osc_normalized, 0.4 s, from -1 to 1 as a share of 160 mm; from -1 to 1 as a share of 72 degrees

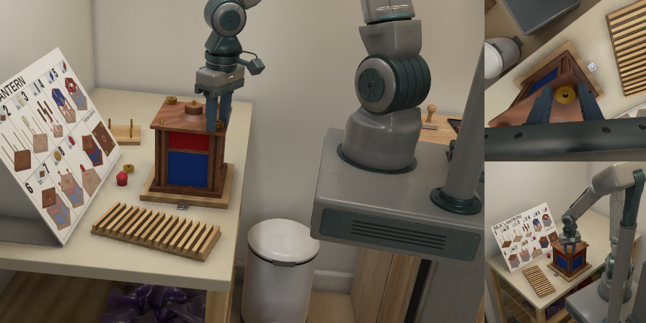R 398 19 188, 1 0 -100, 38 93 0, 34. Base. Camera 171 1045 619, 14 -89 -44, -98 -20 8

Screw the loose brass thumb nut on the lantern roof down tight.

[0.000, -0.003, 0.000, 0.000, 0.000, -0.523, 0.99, 0.000, 0.000, 0.000]
